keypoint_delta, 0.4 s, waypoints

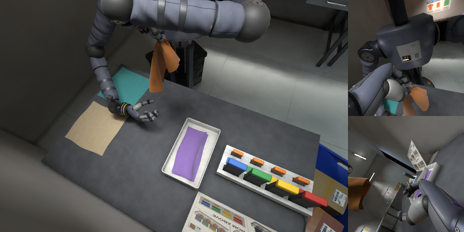R -143 752 461, 93 -20 30, 31 0 -95, 47, tips 15 16 124, 23 78 125, 6 78 125, -10 40 66, -22 39 59. L -69 410 519, 34 94 5, 14 0 -99, 0, tips 15 -39 123, 24 -51 126, 5 -49 125, -10 -43 56, -22 -42 51. Base. Camera 891, -5 88 48, 100 6 0

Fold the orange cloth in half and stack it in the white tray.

R509503500498494500497494510t500500500i500499500m500500501r500500500l500500500 L501492500500501501500501501t502483493i497510496m500508495r500500500l501500501
